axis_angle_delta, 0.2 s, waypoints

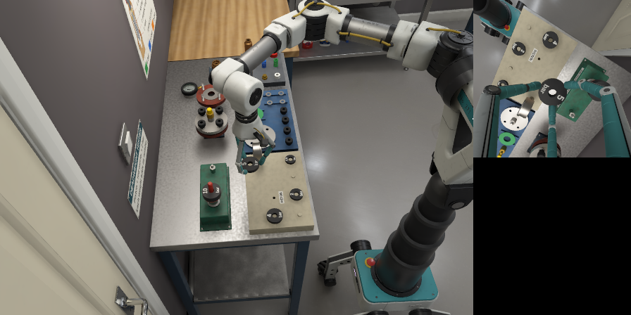R 566 -113 192, -1 0 -100, 100 2 -1, 50, tips 0 -31 198, 27 17 199, -27 16 199. Base. Camera 565 633 1145, 3 -63 -78, -100 2 -6

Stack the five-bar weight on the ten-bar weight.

position: 6.0 2.2 0.2; rotation: -0.04 -1.00 -0.04 0.5; gripper: 3.4; thumb: 0.0 1.7 -0.4; index: -2.1 -1.4 -0.7; middle: 2.2 -1.3 -0.7
base: 0.0 0.0 0.0
